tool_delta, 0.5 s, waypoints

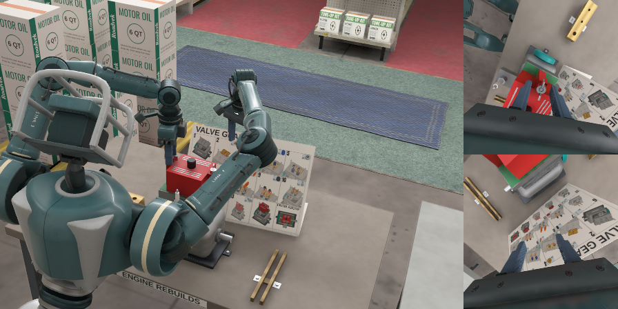R 67 863 1428, 0 100 0, -73 0 68, 60. L -138 860 1322, 0 100 0, 13 0 99, 37. Base. Camera 1165, 3 54 84, 100 -5 0

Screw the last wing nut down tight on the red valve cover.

R500500500 L500500500500500503463 B500500500
